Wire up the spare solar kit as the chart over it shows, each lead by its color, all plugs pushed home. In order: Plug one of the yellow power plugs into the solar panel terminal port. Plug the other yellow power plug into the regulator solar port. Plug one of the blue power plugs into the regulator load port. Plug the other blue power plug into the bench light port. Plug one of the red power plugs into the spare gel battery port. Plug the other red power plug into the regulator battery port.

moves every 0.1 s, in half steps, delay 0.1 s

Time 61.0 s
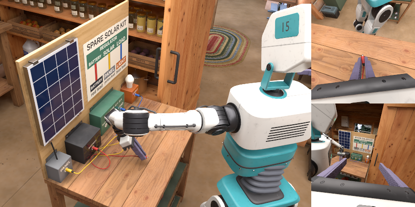C536 R671657554403514518518500598128e740718517 L501757494551586503507499400012e493658437

L464470547499420498500
L462478549500420498500
L462484551500422500500
L461490553498422500500
L459494552498422500500
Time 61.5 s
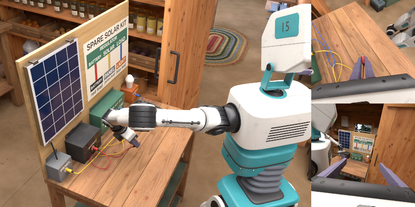C536 R671657554403514518518500598128e740718517 L492751507537586536573498432012e498648432

L459498552500420500500
L459500552500420498500
L457502552500422498500
L458506550500422500500
L461506546500426500500
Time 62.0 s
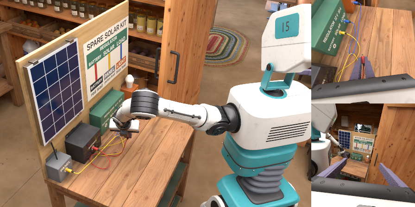C536 R671657554403514518518500598128e740718517 L479751523500586551600496507012e499637442

L463506543500430500500
L461508542502430499500
L459512544502426499500
L462512539500434500500
L471510528500450500500
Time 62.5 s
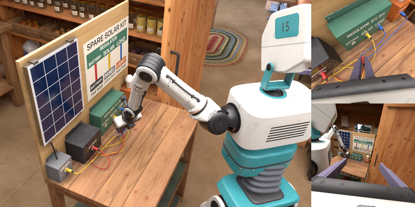C536 R671657554403514518518500598128e740718517 L469753534472586542577494563012e503627473

L475506521502460500500
L475504519502464500500e518506554
L475504519500464500500e507512532
L474506516500464500500e499516522
L476506513500470500500e496516516
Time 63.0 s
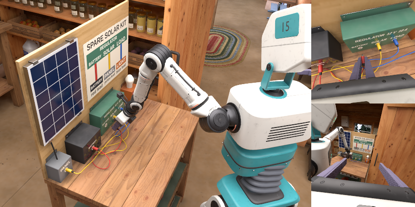C536 R671657554403514518518500598128e740718517 L462755540458586529548494587012e509628494

L481504510e495512505
L488502506e494506499
L496500501e497502497
Le499500498
hold
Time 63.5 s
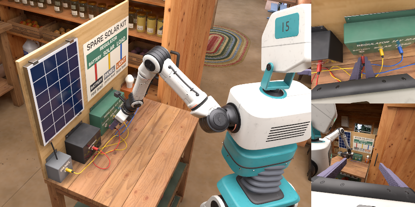C536 R671657554403514518518500598128e740718517 L459756542455586525540494592012e508631496

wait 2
L491500502
L482498506e499504504
L482500506500498498500e497506503
L484500507
L484498507
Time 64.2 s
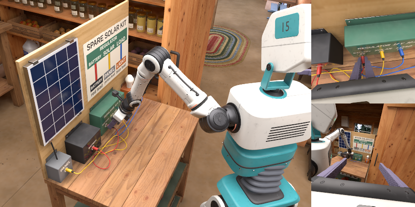C536 R671657554403514518518500598128e740718517 L456756542455586525539494592012e508632497

L480498508e497506503
L475496509501500504500e493508496
L473496510e493508496
L473496510e493508496
Le491506494
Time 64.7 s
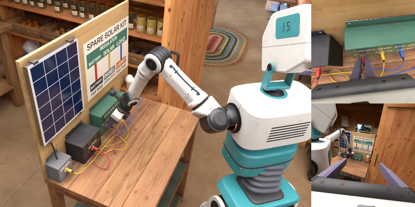C536 R671658554403514518518500598128e740718517 L454756543457587525539493592012e509633499

hold
hold
L489498504e483504478
L496500501501498504518e475506466
L498500500e482506473
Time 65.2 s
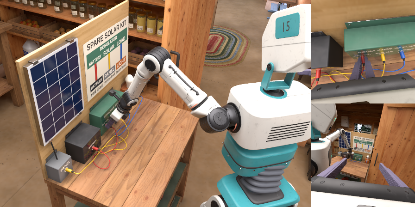C536 R671657554403514518518500598128e740718517 L454756544456586525539493592012e508633498

hold
hold
hold
hold
hold
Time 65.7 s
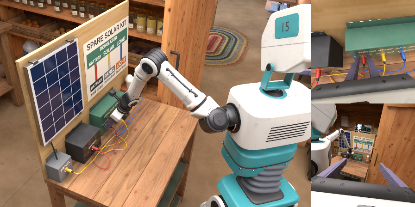C536 R671657554403514518518500598128e740718517 L453756543455586525539493592030e506634495

hold
L512480494e498484475
L526458485500502500500e496468446
L543438475499508504500e495460417
L553430465499514506500e496460394
L560428463498516508500e500466385
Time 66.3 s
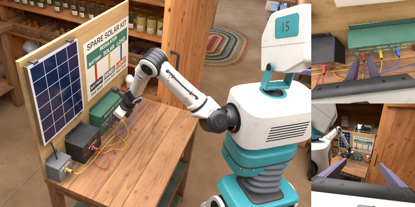C536 R671657554403514518518500598128e740718517 L459748540455585526541494591030e505628484

L561430459496516507500e506476384
L561432457497516505500e514482386
L562436455499516506500e521488392
L550448460499514506500e522494413
L535466471497510503500e518498439
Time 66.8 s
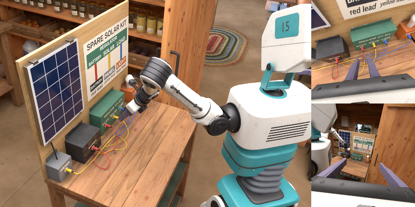C536 R671657554403514517518500598128e740718517 L475728529454583533555498583030e507621452

L518484486498504501500e511500472
L505496495
hold
hold
hold
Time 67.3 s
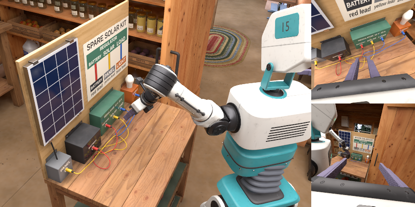C536 R671657554403514518518500598128e740718517 L480724525454582534559500581030e510621444

hold
hold
hold
hold
hold
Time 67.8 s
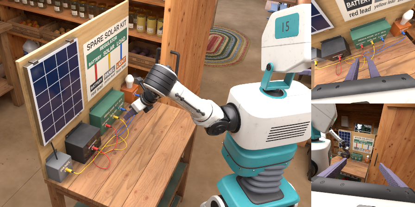C536 R671657554403514518518500598128e740718517 L480724525454582534559500581030e510621444

done
